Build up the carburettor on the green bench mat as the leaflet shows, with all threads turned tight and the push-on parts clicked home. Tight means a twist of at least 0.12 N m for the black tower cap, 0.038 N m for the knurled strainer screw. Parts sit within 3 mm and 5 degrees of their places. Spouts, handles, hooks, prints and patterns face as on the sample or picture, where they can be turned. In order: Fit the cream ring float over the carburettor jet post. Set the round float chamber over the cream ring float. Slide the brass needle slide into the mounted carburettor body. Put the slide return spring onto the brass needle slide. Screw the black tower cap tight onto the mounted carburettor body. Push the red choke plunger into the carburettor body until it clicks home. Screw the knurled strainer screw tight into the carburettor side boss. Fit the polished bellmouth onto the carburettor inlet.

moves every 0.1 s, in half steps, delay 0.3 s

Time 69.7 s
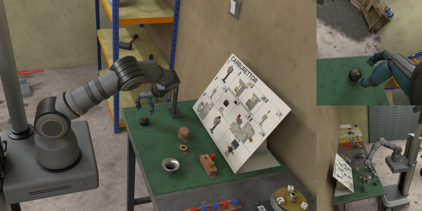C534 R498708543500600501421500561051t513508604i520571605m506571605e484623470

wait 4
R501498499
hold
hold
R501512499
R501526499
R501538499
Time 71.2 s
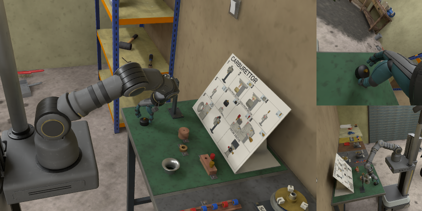C534 R498718543500600500421500561048t513509604i520570605m506570606e486629472

Rt500504500i500495500m500494500
Rt500499500m500494500
Rt500503500i500499500m500498499
Rt501512498i500497499m500496498
R499490499t501521496i499494499m499494497
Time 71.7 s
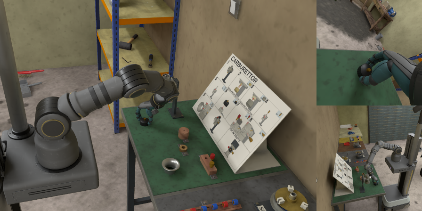C534 R499720543501600500420501560036t513514604i520563605m506563606e487631473

R499482499t501522495i499492498m499491497
R499480499i499489498m499489497
hold
R501494499
hold
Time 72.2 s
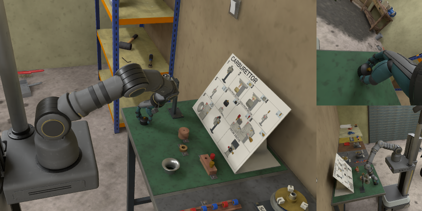C534 R498719543501600500420501560033t513517604i520563605m505563605e487630473

hold
R500478500
R500454500
R499422501500504500500
R499398504500506500500
R499380510499510501500
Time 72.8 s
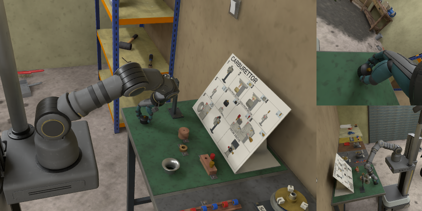C534 R498717543500600500420501560033t513516604i520562605m505562605e486629472

R503368514499512501500
R509366520499516501500
R519366524500522500500
R532370531500526500500
R544376537501532501500
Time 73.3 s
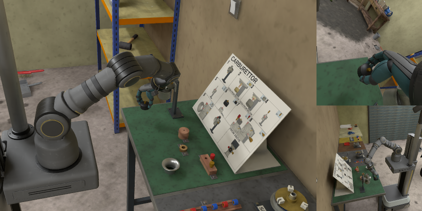C534 R498697544500600499423501564033t513516604i520562605m505562605e481619470

R557390542499538501500
R566408544499544501500
R567438543499546501500
R564466540500546500500
R554496533500544500500
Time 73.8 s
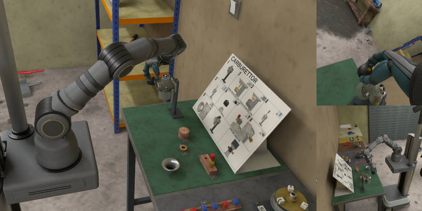C534 R505670551500600499437501578033t513516604i520562605m505562605e476613472

R546514528500540500500
R529518517500528500500
hold
hold
hold
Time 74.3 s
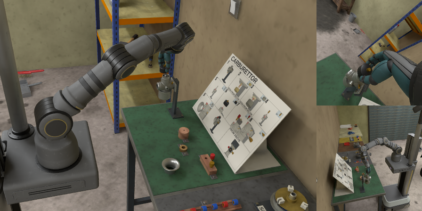C534 R517663559498600498465501594033t513516604i520562605m505562605e477618479

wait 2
R500500497501500499500
R500502497
R500506497
R499510499
R500516500t501520495i498490498m501490498
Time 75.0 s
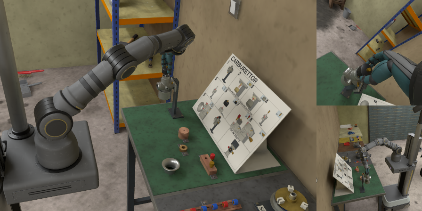C534 R519665560498600498471501596033t513516604i520562605m505562605e477619479

R500520500
R501520499
R500516497
R500510497501500499500
R500506497503506497500
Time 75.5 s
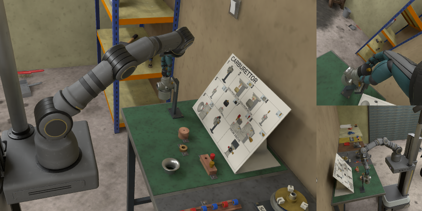C534 R519667560499600499471501596033t513516604i520562605m505562606e477619479

R500504497503544497500
R500502497501588496500
R500504497500622497500
R501504496499636499500
R501504496500636500500
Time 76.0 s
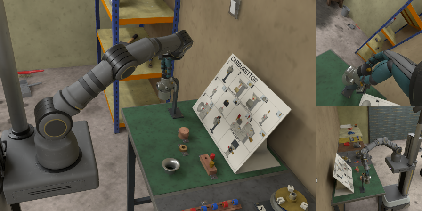C534 R519670560500600500477500597033t513516604i519562605m506562606e477617477

R501502496501636501500
R501502496501634499500
R501502496501638499500
R501500496500640497500
R501500496500642497500
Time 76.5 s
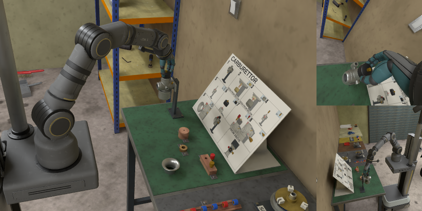C534 R519670560500600499563501578033t512517604i520563605m506562606e457602480

R503500497497640497500
R503498497497636497500
R500500497497600497500
R499500496499556499500
hold
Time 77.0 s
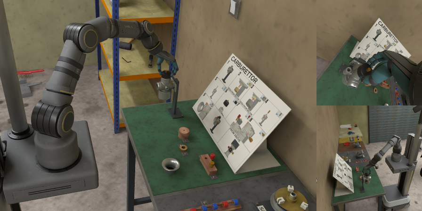C534 R519670560499600501599501489033t513516604i520562605m506562606e446609497

hold
hold
R500500497t501517497i499492499m500493498
Rt500507499i500497500m500497499
Rt500499500i500501500m500501500
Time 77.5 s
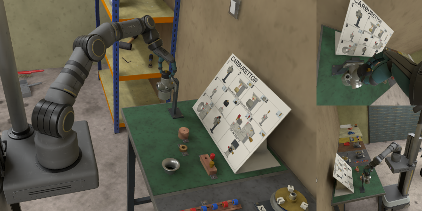C534 R519670560501600501585500448033t513515604i519562605m506561606e450621506

R501500499500492500500t500499500
R501500499500458500500t500498500i500502500m500502500
R501500499500418500500t500498500i500502500m500503500
R500500497499386501500t500496500i500505500m500506500
R499500496500374500500t499495500i500505500m500506500
R499500499500372500500t499497500
R499500499500372500500t500499500
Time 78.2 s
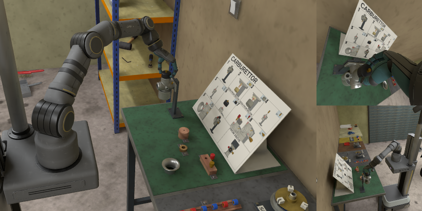C534 R519670560500600500594500465039t513512605i520564605m506564606e447616503

R500500500500372500500t500501500
R501498499500372500500
R504496499501372501500
R504494499501370501500
R503494500503370503500
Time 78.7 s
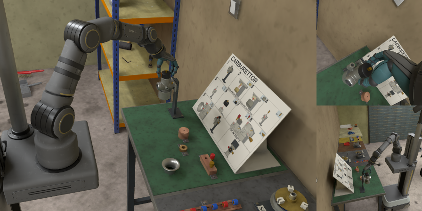C534 R518671560500600499585501553048t513509605i520569605m506570606e450602486

R503494500504370504500
R503494500504370504500
R504496499503378503500t500503500i500497500m499496499
R504500496503412503500t500505500i500495500m499494499
R501502496501458501500
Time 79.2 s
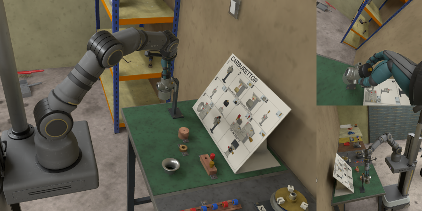C534 R518670560502600498508502600047t513509605i520569605m506570606e469608475

R500500497500526503500t500504500i500495500m500495500
R500498497500580500500t500504500i500495500m500496500
R500498497500620500500t500499500i500495500m500496500
R499500496500636500500t500503500i500499500m500499500
R500502494500642500500t501511498i499496499m500496499
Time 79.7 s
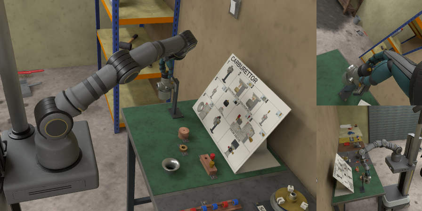C534 R519670560501600500457500590038t513513605i520564605m505564605e479623480

R503500494500642500500t502519496i499493498m500492497
R503498494501640499500t502520495i499491498m500490497
R501496496501640499500t502519496i499488498m500487497
R503496497501640496500
R503494497500644497500t501518496
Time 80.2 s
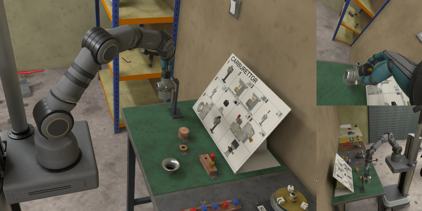C534 R518671560500600499546501589034t513516604i520563605m505563605e461603477

R503494497499646496500m500488496
R503494497499646496500
R501494496499616496500
R500496497500570497500t499521495
hold
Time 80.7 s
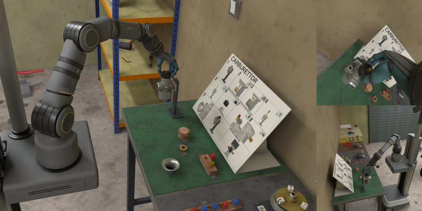C534 R519671560498600500600501508033t514516605i521562605m505562605e447607494

hold
hold
Rt500520495i498491498m499490497
Rt500510498i499496499m500495499
Rt500499500i501500500m501500500
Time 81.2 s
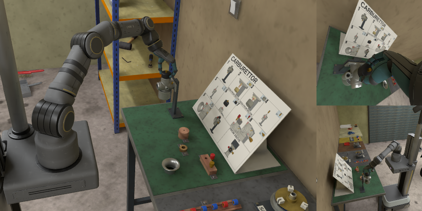C534 R519671560500600500590500457033t513516605i521561605m506562605e448618504

Ri500501500m500501500
R500496497500490500500t500499500i500502500m500502500
R500498497500452500500t500499500i500502500m500502500
R500500497500408500500t500497500i500503500m500503500
R500500497500374500500t499494500i500506500m500505500
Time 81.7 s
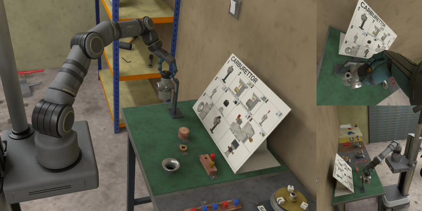C534 R519670560500600500590500457036t514513605i521562606m506563606e448618504

R499500496500360500500
R499500499500358500500t499498500i499504500
R499500499500360500500
R501498499501362501500t500501500
R503496500501362501500t500501500
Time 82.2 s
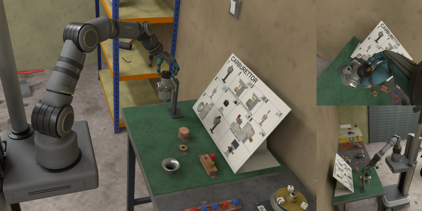C534 R519671560500600500599500517047t513509605i521568606m506568606e446605493

R503494500503360500500
R503494500504358501500
R503494500504360504500
R504494499504362504500m500499500
R503496497503392503500t500504500i500495500m500495500
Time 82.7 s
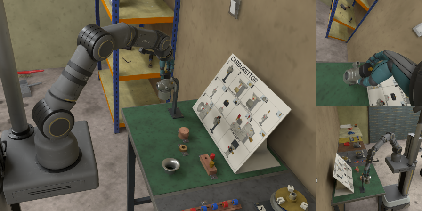C534 R518671560501600498539502592048t513509605i520569606m506569605e462604477

R501500496501434501500
R501500496500500500500t500504500i500495500m500495500
R500500497499560501500t500504500i500495500m500494500
R500498497501606501500t500504500i500494500m500494500
R499500496500632500500t500504500i500494500m500499500
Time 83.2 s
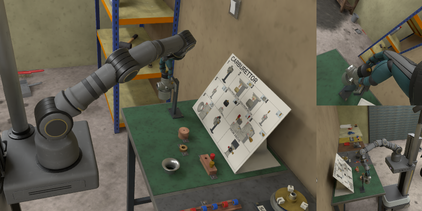C534 R519670560501600500455500589042t513511605i520566606m506565606e480623480

R500500494500640500500t500503499i500498499m500497499
R501500493500642500500t501511498i499495499m500494498
R503500494503640500500t502518496i499491498m499489496
R501498496501640499500t502519496i499489498m499487496
R501496496501640499500
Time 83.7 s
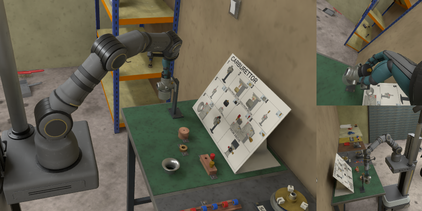C534 R518671560500600499519501598036t512514605i520562606m506563606e468607475

R501496496500644497500
R503494497501646496500t501517496
R503494497499648496500
R503494497499632496500
R500496497499590496500
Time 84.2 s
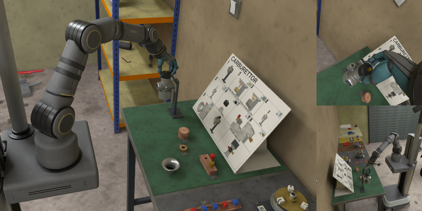C534 R519671560498600500593502537033t514517604i521562605m505562605e449603488

Rt500520496m500491497
hold
hold
hold
Rt500513498i499494499m500494498
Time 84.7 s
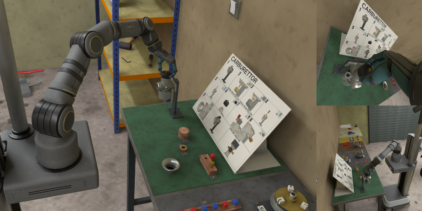C534 R519671560501600500591500458033t514515604i521561605m505561605e448618504

R500496497500498500500t500503500i500499500m500498500
Rt500499500i500501500m500501500
R500496497500492500500t500499500i500501500m500501500
R500498497500454500500t500498500i500502500m500502500
R500500497499408501500t500498500i500502500m500503500
R500500497499372501500t499494500i500507500m500507500
R499500496500360503500t499496500i499506500
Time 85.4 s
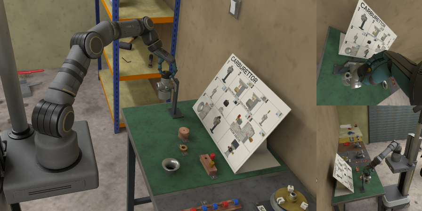C534 R519670560501600500591499458037t514513605i521562606m505562606e448618504

R499500499501358501500t499498500
R499500499501360501500
R501498499501362499500
R504496499503362500500
R504494499503360500500
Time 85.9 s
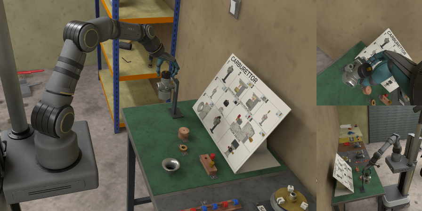C534 R518671560499600499593501537048t513508605i520569606m505569606e448603489

R503494500503358503500
R503494500504360504500
R503494500504364504500m500499500
R503498497503392503500t500505500i500496500m500494500
R501500496501434501500
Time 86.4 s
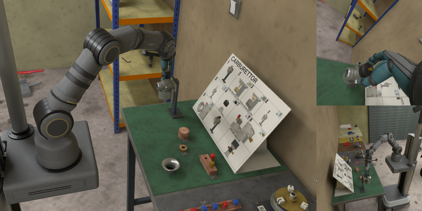C534 R518671560502600498519502598048t513509605i520569606m505570606e467607475

R501500496501498501500i500495500m500494500
R500498497500560503500t500504500i500495500m500494500
R500498497500608500500t500504500i500494500m500494500
R499500496500632500500t500500499i500494499m500494499
R500502494500640500500t500503499i500498499m500497499
